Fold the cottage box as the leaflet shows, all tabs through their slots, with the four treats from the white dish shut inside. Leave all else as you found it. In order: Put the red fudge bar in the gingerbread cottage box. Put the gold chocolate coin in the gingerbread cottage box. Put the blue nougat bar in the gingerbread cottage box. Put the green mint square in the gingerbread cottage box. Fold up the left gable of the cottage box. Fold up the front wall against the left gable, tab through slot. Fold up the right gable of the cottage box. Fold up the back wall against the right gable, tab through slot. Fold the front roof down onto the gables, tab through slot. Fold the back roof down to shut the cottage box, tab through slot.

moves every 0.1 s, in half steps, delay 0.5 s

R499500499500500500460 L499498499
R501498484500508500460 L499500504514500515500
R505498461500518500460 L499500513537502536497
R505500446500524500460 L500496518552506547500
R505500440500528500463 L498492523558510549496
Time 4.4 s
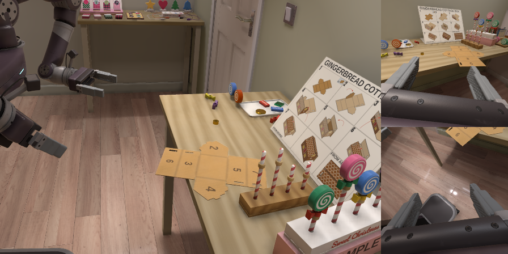C529 R425607414533573560579513440094e400497384 L436623533597508476475513404094e391558575

R503500455500522500500 L499490531561512546500
L499486537562514545497
L498482544562512545500
Re501500501 L499476550562510548497e506388379
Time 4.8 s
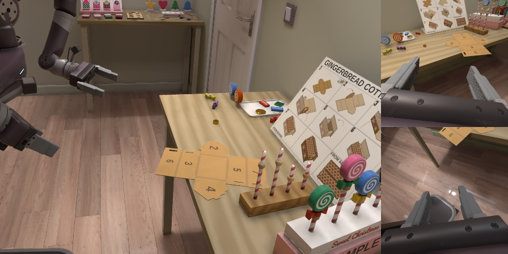C529 R426607409538573557574513434038e398497382 L436624535593529478471525408091e392548574

R499498499 L499470558554502551500
L499462564543492551497
L499456564521478546500
L500456559499464537500
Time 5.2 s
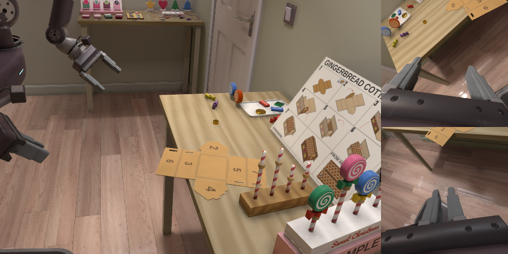C529 R427607401545573552565514425016e395497378 L436621542575566493450549429086e399519560

L502466542491468525500
L502482518493486510500
hold
L498492517492488503497
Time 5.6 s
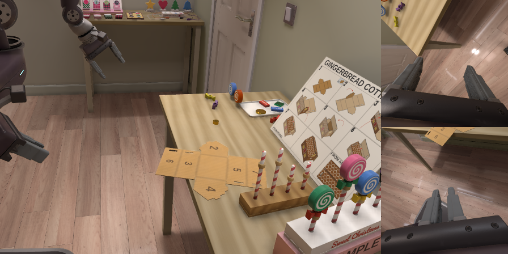C529 R427607401544573552565513425016e395497379 L435614555546587520432548445080e399498537

L500476530476470508500
L502466540468458506500
L507462541465454491500
L511462539468456476495
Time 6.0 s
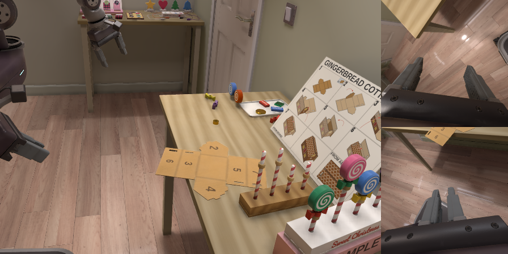C529 R427607401544573552565513425016e395497378 L436608561529593522436536431080e395492531

L515462537470458465500
L516462536471460461500
L517464532474460458500
L514470526481466461500
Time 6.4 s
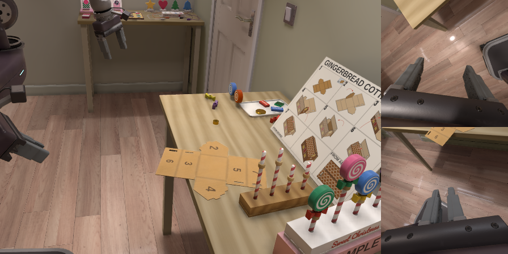C529 R427607401544573552565513425016e395497378 L436603567523597510454520413077e394491534

L508482515490480478500
L502494504497494492497
L500498500500500497497
L499500499500500500500
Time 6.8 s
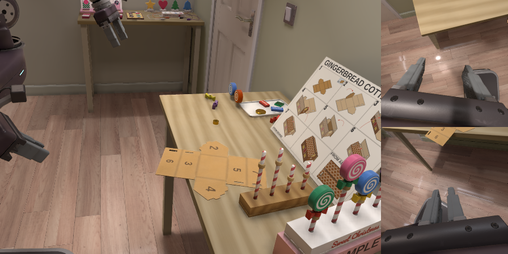C529 R427607401544573552565513425016e395497378 L440595576546589499487506401072e387491539

hold
hold
hold
hold
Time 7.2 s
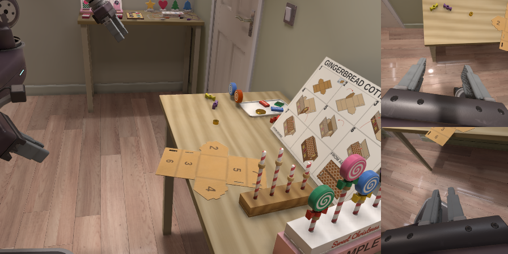C529 R427607401544573552565513425016e395497378 L441592579559581500500500400069e384492541

L499498499
L499496499
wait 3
B502502498
B507507494
B513514489
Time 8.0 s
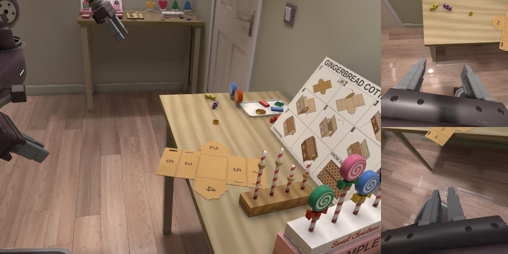C529 R427607401544573552565513425016e395497378 L441592578559581500500500400069e383492541

B519520484
B525526480
B531532475
B536537471
B539540468
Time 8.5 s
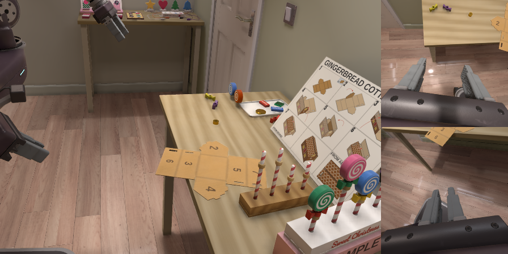C529 R427607401545573551564513425016e395497379 L443591578559581500499500400069e385492542

B543543465
B546546462
B548548461
B548548460
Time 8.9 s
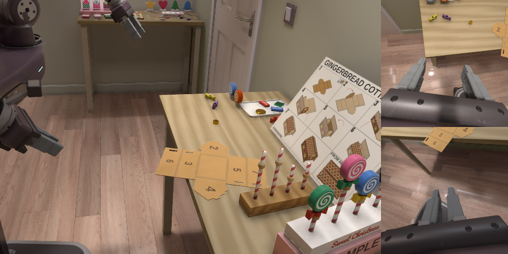C529 R433607409548573549560513421016e400497388 L460591585559581496493500400069e400492552

B548548460
B548548461
B547547462
B544544464
